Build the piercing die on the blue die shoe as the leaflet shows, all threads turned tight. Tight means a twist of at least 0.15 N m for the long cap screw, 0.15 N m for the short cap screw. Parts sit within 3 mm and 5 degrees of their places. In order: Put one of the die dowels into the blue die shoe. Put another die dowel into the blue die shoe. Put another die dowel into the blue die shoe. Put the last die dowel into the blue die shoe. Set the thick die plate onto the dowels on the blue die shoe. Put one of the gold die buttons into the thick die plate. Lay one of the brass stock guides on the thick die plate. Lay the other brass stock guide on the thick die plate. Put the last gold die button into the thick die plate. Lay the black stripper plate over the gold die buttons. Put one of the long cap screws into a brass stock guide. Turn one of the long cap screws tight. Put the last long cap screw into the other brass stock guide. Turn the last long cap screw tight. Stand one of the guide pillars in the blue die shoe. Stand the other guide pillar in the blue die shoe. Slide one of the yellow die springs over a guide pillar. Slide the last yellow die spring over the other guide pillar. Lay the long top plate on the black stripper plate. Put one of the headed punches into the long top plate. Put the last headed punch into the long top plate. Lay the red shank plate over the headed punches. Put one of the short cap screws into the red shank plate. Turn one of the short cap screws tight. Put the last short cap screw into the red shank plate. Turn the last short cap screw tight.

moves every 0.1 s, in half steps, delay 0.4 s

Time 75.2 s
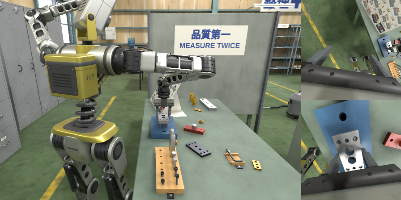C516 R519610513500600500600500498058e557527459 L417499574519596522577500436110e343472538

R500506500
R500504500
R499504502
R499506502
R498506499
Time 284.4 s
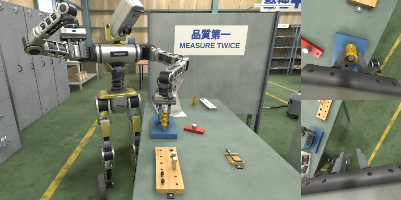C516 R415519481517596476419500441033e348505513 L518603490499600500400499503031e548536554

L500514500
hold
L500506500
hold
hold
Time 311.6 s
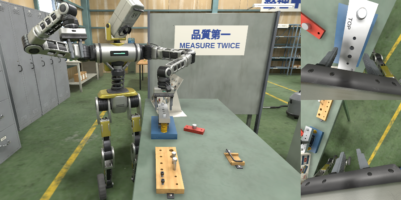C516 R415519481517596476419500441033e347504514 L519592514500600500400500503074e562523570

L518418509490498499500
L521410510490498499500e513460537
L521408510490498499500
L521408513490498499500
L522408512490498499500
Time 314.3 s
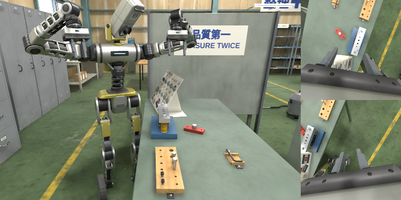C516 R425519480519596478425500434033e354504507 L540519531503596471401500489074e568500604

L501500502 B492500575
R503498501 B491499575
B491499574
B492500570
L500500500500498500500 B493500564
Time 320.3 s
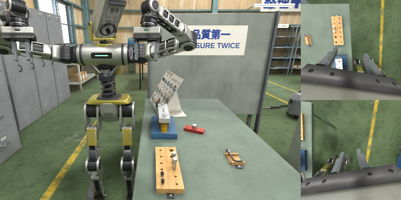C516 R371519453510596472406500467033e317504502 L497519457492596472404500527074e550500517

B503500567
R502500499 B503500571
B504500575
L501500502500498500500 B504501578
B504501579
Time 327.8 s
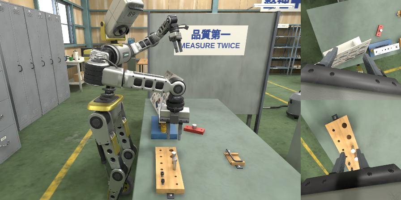C516 R522599425500600502600500490033e452528423 L551519595526596486453500412074e507500659

R500500500499500499500
hold
hold
R500516500
R501530501
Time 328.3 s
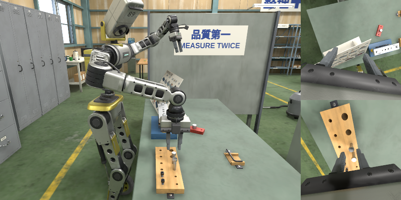C516 R522603422499600500600501498033e453529424 L551519595526596486453500412074e507500659

R501532501501500501500
R501524501
R500514500
hold
hold
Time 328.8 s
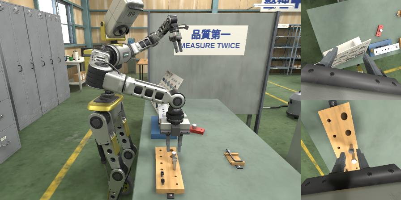C516 R522607423500600500600500497033e454530424 L551519595526596486453500412074e507500659

R501498501500500500468
hold
hold
R500500500
hold
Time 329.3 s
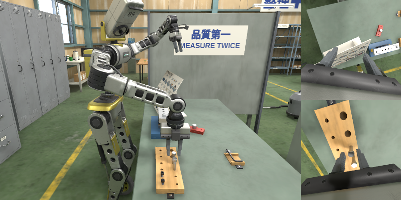C516 R522610423499600500600501497033e454531424 L551519595526596486453500412074e507500659

hold
R500492500
R500482500
R500470500
R500460503
R498454515
R499448531
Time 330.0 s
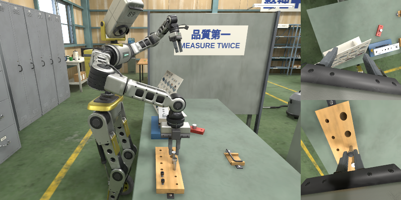C516 R522608423499600500600501497017e454530424 L551519595526596486453500412074e507500659

R497438544
R497430552500500500500
R498422559
R497420565
R497426573
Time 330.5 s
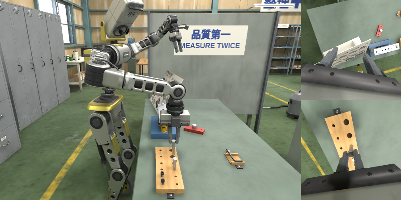C516 R522594429500600500600500497017e451527423 L551519595526596486453500412074e507500659

R497438585e525482504
R498456595
R496474602
R494490606
R494496606
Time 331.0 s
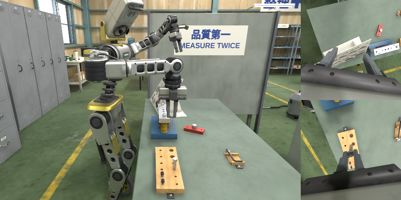C516 R521574448500600500600500497017e453522423 L551519595526596486453500412074e507500659

R494500606
R496502607e567498528
R496508605501500499500
R496512602
R495516595
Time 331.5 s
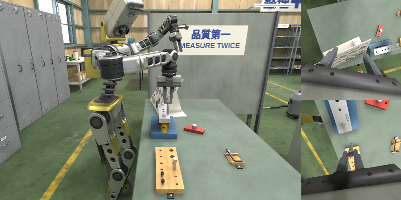C516 R520571477500600500600500497017e468522428 L551519595526596486453500412074e507500659

R495518583
R497518571
R498516557
R500514544
R500512535
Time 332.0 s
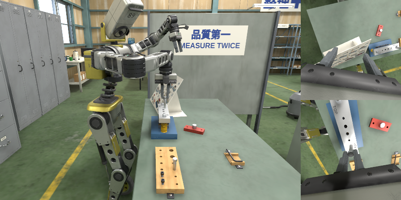C516 R519575506500600500600500497017e486524439 L551519595526596486453500412074e507501659

R498508527
R499504520
R500502511
hold
hold
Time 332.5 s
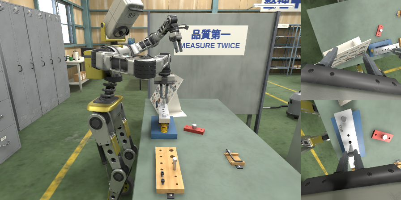C516 R519578516500600500600500497017e494526447 L551519595526596486453500412074e507501659

hold
R500504497
R500510497
R500512497
R500510497
R500510500
R500510500
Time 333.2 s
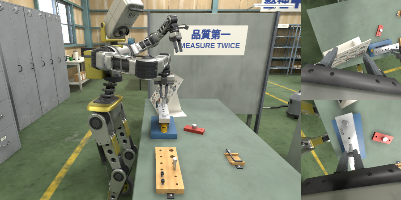C516 R519579517500600500600500497017e495527448 L551519595526596486453500412074e507501659

R500510500
R501512499
R501512499
R501512499
R500512500
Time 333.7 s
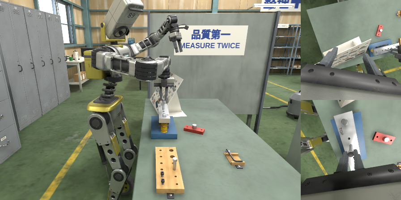C516 R518582517500600500600500497017e495528448 L551519595526596486453500412074e507501659

R500510500
R500510500
R500510500
R501510499
R501512499
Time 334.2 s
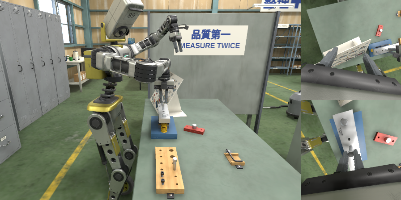C516 R518585516500600501600500497017e494530448 L551519595526596486453500412074e507501659

R500512500
R500512500
R500512500
R500510500
R500510500
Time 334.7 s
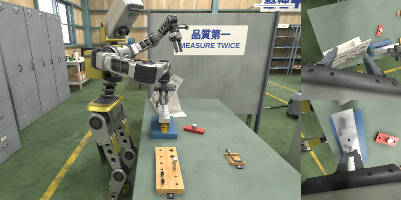C516 R518589516500600501600500497017e494532448 L551519595526596486453500412074e507501659

R500510500
R500510500
R500512500
R500512500
R500510500
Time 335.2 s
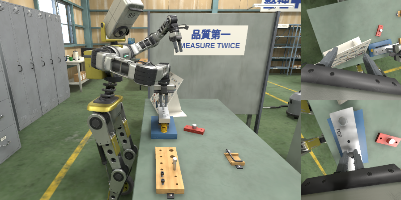C516 R518592516500600500600500497017e494533448 L551519595526596486453500412074e507501659

R500510500
R500512500
R500508500
hold
hold
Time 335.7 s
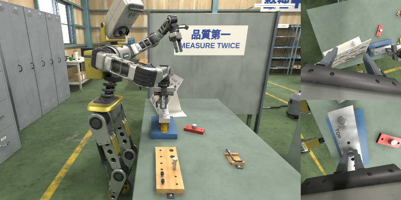C516 R518595517500600501600500497017e494535449 L551519595526596486453500412074e507501659

R500500500
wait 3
R500500500500500500513
R500502500
hold
hold
R500496500
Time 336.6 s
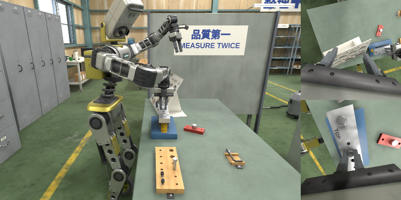C516 R518596517500600500600500497018e494535449 L551519595526596486453500412074e507501659

R500480500
R502466493500500500503
R503472470
R502484443
R502490422
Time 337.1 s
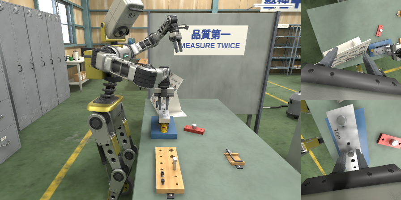C516 R518595517500600500600500497030e494534449 L551519595526596486453500412074e507501659

R502490411
R504488401
R506490397499500501500
R506494394
R504496393
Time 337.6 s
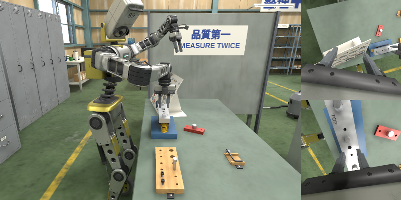C516 R519589503500600501600500497033e483531437 L551519595526596486453500412074e507501659

R503498391
R504500393
R504500393
R503502394
R503508394
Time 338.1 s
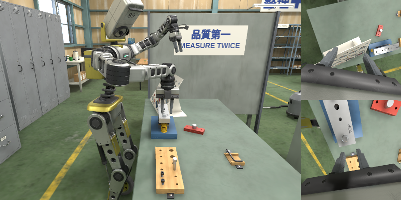C516 R520587474500600500600500497033e463527426 L551519595526596486453500412074e507501659

R504516395e472492493
R504526398
R504534404
R502540414
R503540427
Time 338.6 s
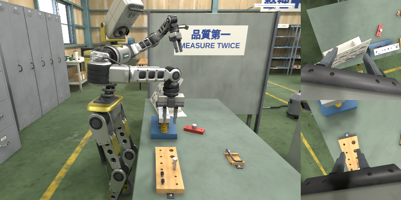C516 R521588444500600500600500497033e452526423 L551519595526596486453500412074e507501659

R504538439
R502532449
R502524460
R501518472
R502510485
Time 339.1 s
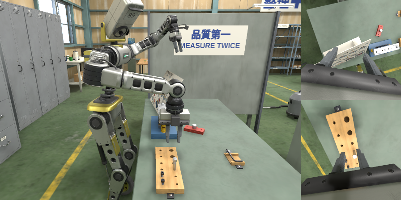C516 R521598420499600501600501497033e451528423 L551519595526596486453500412074e507501659

hold
hold
hold
hold
R500516500
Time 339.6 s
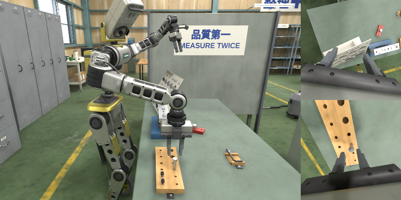C516 R522603412500600500600500497033e453529424 L551519595526596486453500412074e507501659

R501530501
R501530501
R501522501
R500514500
R500504500
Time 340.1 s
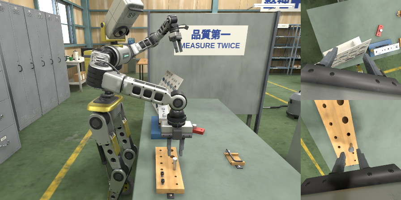C516 R522606412500600500600500497033e454530424 L551519595526596486453500412074e507501659

hold
R500498500499500499467
R500500500
R500500500500500500500
hold
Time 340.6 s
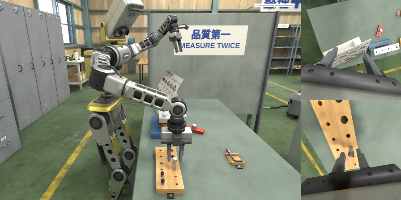C516 R522610413500600500600500497033e455532424 L551519595526596486453500412074e507501659

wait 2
R500492500
R500482500
R500470500
R500462503
R499456514
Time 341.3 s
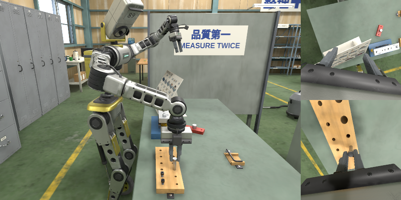C516 R522610413500600500600500497017e454531424 L551519595526596486453500412074e507501659

R500452530
R497444541
R498434548
R496428555
R496424561
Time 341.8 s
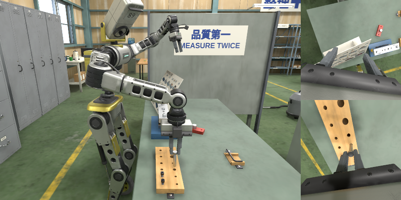C516 R522600415500600500600500497017e451528423 L551519595526596486453500412074e507501659

R497428568e504480499
R498436575e508482500
R498450583e518488502
R498464592e524494505
R496482596e532496506
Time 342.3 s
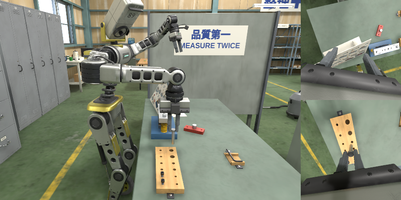C516 R521581430500600499600500497017e449523422 L551519595526596486453500412074e507501659

R495494600e536498510
R495498600e543500512
R496500602e552500515
R497502600e556500519
R496504599e561500525
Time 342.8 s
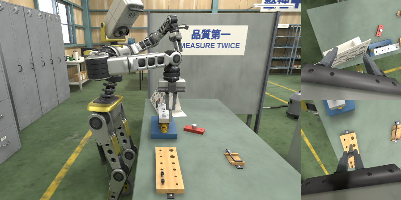C516 R520571454500600499600500497017e457521424 L551519595526596486453500412074e507501659

R495510597
R496514593
R497516585
R497518573
R498516559
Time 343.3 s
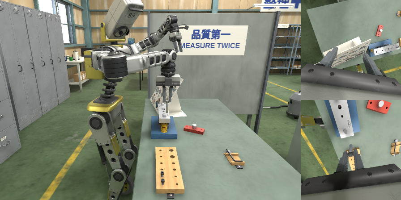C516 R519571482500600499600500497017e473522430 L551519595526596486453500412074e507501659

R498514548
R497512538
R497510532
R499506525
R499504517
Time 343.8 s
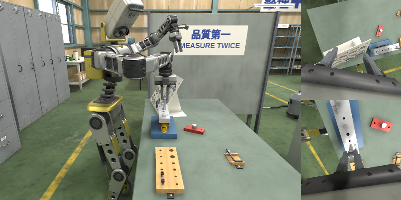C516 R519576502500600499600500497017e486524439 L551519595526596486453500412074e507501659

R500502508
hold
hold
R500500500
R501504501
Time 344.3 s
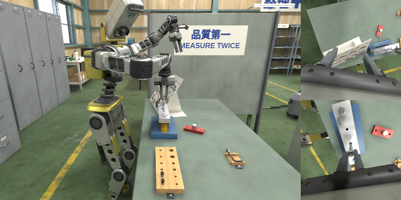C516 R518578509500600500600500497017e490526443 L551519595526596486453500412074e507501659

R501510501
R500512500
R500510500
R500510500
R500512500
R500512500
